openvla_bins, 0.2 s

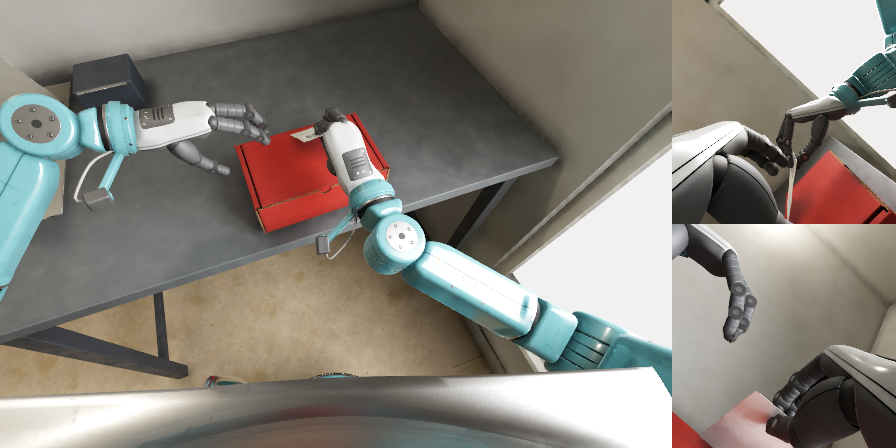R -20 -147 520, -33 -49 81, -17 -81 -56, 0, tips 15 41 124, 22 51 125, 4 53 126. L -145 -108 486, 52 22 82, -78 50 37, 74, tips 15 -3 125, 21 -92 126, 4 -93 126. Base. Camera 1369, 0 -50 -86

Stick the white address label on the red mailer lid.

131 141 138 128 128 128 0 128 128 128 128 128 128 128 128 127 145 117 140 126 106 136 176 128 127 128 128 135 128 128 130 128 128 128 128
